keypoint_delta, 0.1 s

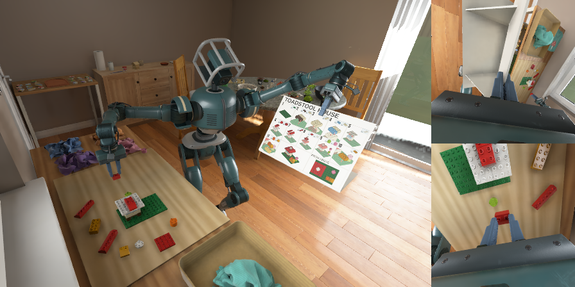R -427 660 855, 0 100 0, -80 0 -60, 24. L 487 398 982, -37 87 -33, -64 -50 -58, 3. Base. Camera 828, 2 50 87, 100 -3 0

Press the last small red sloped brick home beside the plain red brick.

R500500500491501494508501507 L501500500501501503495497497
